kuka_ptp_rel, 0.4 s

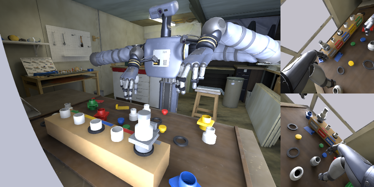R joints 80 24 -83 119 -134 91 -101, 475 2 131, 1 0 -100, 98 21 1, 77, tips 15 1 124, 24 93 126, 6 93 125, -10 41 66, -21 39 60. L joints 82 69 -68 118 74 -72 32, 515 267 212, 0 0 -100, -95 30 0, 77, tips 15 -1 124, 24 -93 126, 6 -93 125, -10 -40 66, -21 -39 59. Torso joints 662. Base. Camera 972 344 321, -82 -49 -29, -51 86 0

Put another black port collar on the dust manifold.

R: PTP_REL {A1 -4.39, A2 -15.98, A3 -5.24, A4 -10.91, A5 -7.77, A6 1.67, A7 7.17}
L: PTP_REL {A1 -0.02, A2 -0.04, A3 -0.02, A4 0.02, A5 -0.07, A6 0.00, A7 0.06}
L: GRIP(77.4)
